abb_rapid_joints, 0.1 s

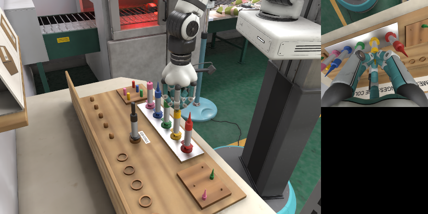R joints -32 34 118 1 27 -10, 446 242 158, 1 1 -100, 75 66 1, 1, tips 0 -9 145, 9 -3 144, 5 7 144, -4 7 144, -7 -2 144. Torso joints 789. Base. Camera 554 879 588, -7 -82 -56, -100 8 1
MoveAbsJ [-31.9,33.8,118.1,0.6,27.5,-10.0], vmax, fine, tool0;
g_MoveTo 1.1;
Set_thumb [0.0,-8.7,144.8];
Set_index [9.2,-3.2,144.3];
Set_middle [5.2,7.3,144.5];
Set_ring [-4.5,6.6,144.4];
Set_little [-6.7,-2.4,144.1];
Set_torso [789.3];
Set_base [0.0,0.0,0.0];

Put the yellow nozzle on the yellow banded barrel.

MoveAbsJ [-31.9,34.1,118.0,0.2,27.8,-9.6], vmax, fine, tool0;
g_MoveTo 0.0;
Set_thumb [0.0,-7.7,144.8];
Set_index [9.2,-3.2,145.3];
Set_middle [6.2,7.3,145.4];
Set_ring [-3.5,6.6,144.4];
Set_little [-5.8,-2.4,144.1];
Set_torso [788.1];
Set_base [0.0,0.1,0.0];
